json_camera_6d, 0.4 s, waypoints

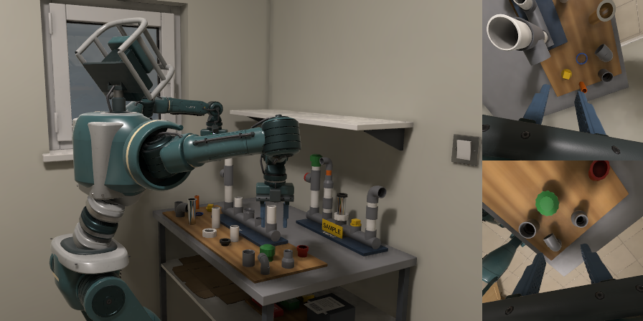R 99 189 1363, -1 98 17, 100 1 -3, 54. L -115 -13 1932, -1 99 17, -99 -3 12, 39. Base. Camera 568, 1 -99 -17
{"right": {"position": [0.099, 0.189, 1.363], "rotation": [0.033, -0.173, 0.984, 0.999, 0.015, -0.031], "gripper": 0.054}, "left": {"position": [-0.115, -0.013, 1.932], "rotation": [-0.119, 0.166, -0.979, -0.993, -0.029, 0.116], "gripper": 0.039}, "base": [0.000, 0.000, 0.000]}

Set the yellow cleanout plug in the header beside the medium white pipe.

{"right": {"position": [0.100, 0.189, 1.363], "rotation": [0.033, -0.172, 0.985, 0.999, 0.015, -0.031], "gripper": 0.055}, "left": {"position": [-0.138, 0.132, 1.996], "rotation": [-0.117, 0.167, -0.979, -0.993, -0.029, 0.114], "gripper": 0.039}, "base": [0.000, 0.000, 0.000]}
